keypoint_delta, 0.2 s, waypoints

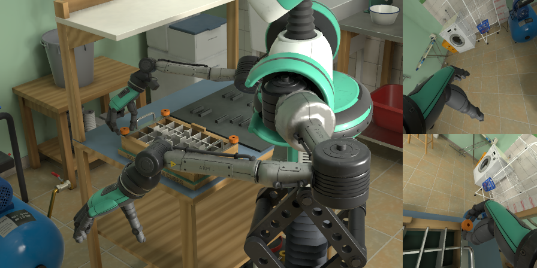R -277 936 1829, 1 100 1, -92 1 -39, 31, tips 15 24 125, 24 69 126, 6 70 125, -10 40 63, -22 40 57. L -200 764 1031, 0 100 0, 98 0 -22, 96, tips 15 12 123, 21 -106 124, 4 -106 125, -13 -107 122, -28 -104 102. Base. Camera 1833, -1 47 88, 100 3 0

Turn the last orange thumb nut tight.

R501500501471500499523499495t500506500i500493500m500495500r500499503l501499503 L500500500 B500500500
